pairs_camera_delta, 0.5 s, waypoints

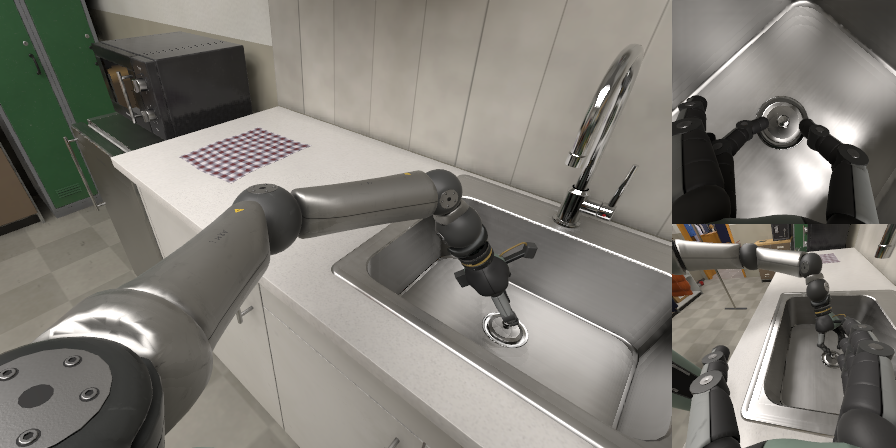R 406 82 371, -79 0 61, 54 -46 70, 126, tips 0 -75 145, 23 74 147, 0 74 147, -23 74 147. L 343 167 739, 57 71 42, -9 57 -82, 35, tips 0 27 145, 23 -89 140, 0 -25 146, -23 -89 140. Camera 1373, 0 -81 -58

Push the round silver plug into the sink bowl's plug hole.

R: position x=-1 y=+0 z=+0 rotation rx=+0.0 ry=+0.1 rz=+0.0 | L: position x=-46 y=-83 z=-52 rotation rx=+0.6 ry=+0.4 rz=+0.4 grip=+36 thumb thumb_x=+0 thumb_y=+18 thumb_z=+0 index index_x=+0 index_y=-13 index_z=-10 middle middle_x=+0 middle_y=-17 middle_z=+1 ring ring_x=+0 ring_y=-13 ring_z=-10
